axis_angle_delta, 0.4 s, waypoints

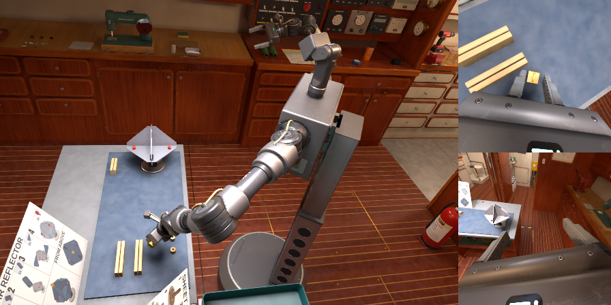R 462 -451 1417, 81 48 -35, 58 -74 34, 110. L 453 515 897, 51 -8 -86, -16 -99 0, 34. Base. Camera -5 1141 2018, 23 -73 -64, -91 -40 13

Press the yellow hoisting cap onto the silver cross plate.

right position: 0.0 0.0 0.0
left position: 0.7 -0.3 -2.8; rotation: -0.66 -0.07 0.75 0.4; gripper: 2.4
base: 0.0 0.0 0.0
